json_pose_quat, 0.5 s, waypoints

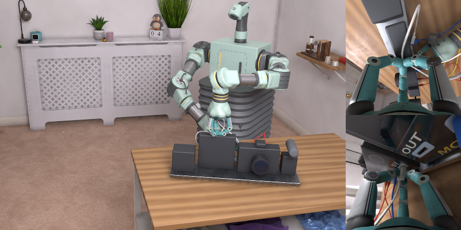R 528 299 45, 41 89 -20, -17 -14 -98, 2, tips 0 -16 143, 4 3 147, -5 3 147. L 623 224 164, 2 0 -100, -71 -71 -1, 0, tips 0 7 132, 6 -4 132, -6 -4 132. Base. Camera 1996 964 854, -76 -54 -36, -58 81 2
{"right": {"position": [0.528, 0.299, 0.045], "rotation": [0.624, -0.747, 0.202, -0.109], "gripper": 0.002, "thumb": [0.000, -0.016, 0.143], "index": [0.004, 0.003, 0.147], "middle": [-0.005, 0.003, 0.147]}, "left": {"position": [0.623, 0.224, 0.164], "rotation": [0.002, -0.924, 0.382, -0.008], "gripper": 0.000, "thumb": [0.000, 0.007, 0.132], "index": [0.006, -0.004, 0.132], "middle": [-0.006, -0.004, 0.132]}, "base": [0.000, 0.000, 0.000]}

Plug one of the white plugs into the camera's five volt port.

{"right": {"position": [0.542, 0.303, 0.047], "rotation": [0.617, -0.750, 0.210, -0.108], "gripper": 0.049, "thumb": [0.000, 0.013, 0.123], "index": [-0.036, -0.021, 0.098], "middle": [0.036, -0.020, 0.098]}, "left": {"position": [0.622, 0.225, 0.147], "rotation": [0.000, -0.924, 0.383, 0.001], "gripper": 0.012, "thumb": [0.000, -0.008, 0.119], "index": [-0.014, 0.009, 0.112], "middle": [0.015, 0.008, 0.111]}}
